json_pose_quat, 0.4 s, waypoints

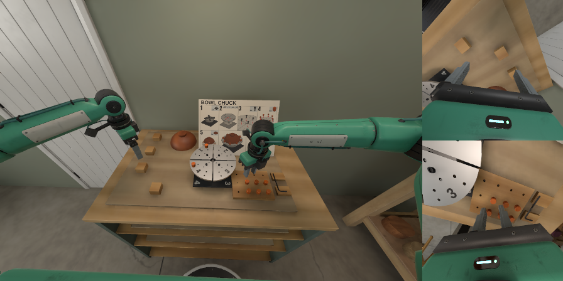R 496 -147 114, 1 1 -100, 48 -88 -1, 29. L 545 341 187, -1 0 -100, 70 71 0, 104. Base. Camera 138 2 604, 75 3 -66, 3 -100 0
{"right": {"position": [0.496, -0.147, 0.114], "rotation": [0.005, -0.969, -0.248, -0.004], "gripper": 0.029}, "left": {"position": [0.545, 0.341, 0.187], "rotation": [0.003, -0.378, -0.926, 0.000], "gripper": 0.104}, "base": [0.000, 0.000, 0.000]}

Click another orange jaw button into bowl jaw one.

{"right": {"position": [0.498, -0.148, 0.049], "rotation": [0.003, -0.969, -0.248, -0.003]}, "left": {"position": [0.546, 0.342, 0.186], "rotation": [0.004, -0.378, -0.926, 0.000]}}
